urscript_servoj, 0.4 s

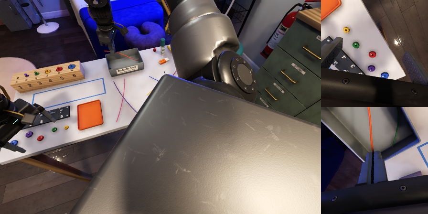R joints -57 136 25 82 -49 19 105, 577 -534 100, 13 -8 -99, -34 93 -13, 2. L joints 119 -21 -143 77 -29 38 -163, 540 -60 94, 0 0 -100, 0 100 0, 110. Torso joints 620. Camera 81 -64 553, 24 -50 -83, -90 -44 0
servoj([-0.9938, 2.3686, 0.4412, 1.4371, -0.8515, 0.3397, 1.8317]) # right
rq_move(251) # right
servoj([2.0832, -0.3714, -2.5013, 1.3514, -0.5041, 0.6706, -2.8398]) # left
rq_move(0) # left
set_torso([0.620])

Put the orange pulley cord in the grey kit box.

servoj([-1.1204, 2.3458, 0.5149, 1.4850, -0.8462, 0.3040, 2.1111]) # right
rq_move(255) # right
servoj([2.0828, -0.3720, -2.5015, 1.3503, -0.5043, 0.6712, -2.8399]) # left
